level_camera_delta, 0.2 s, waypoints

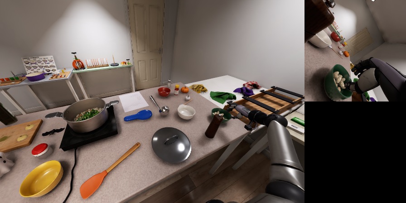R 497 441 481, -7 86 50, -24 -50 83, 30, tips 13 18 105, 18 60 105, 3 61 105, -11 61 102. Base. Head -24 35. Camera 1466, 0 58 81, 100 0 0

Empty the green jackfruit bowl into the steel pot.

R500506500500499501501t500500500i500499500r500500500 B500500500
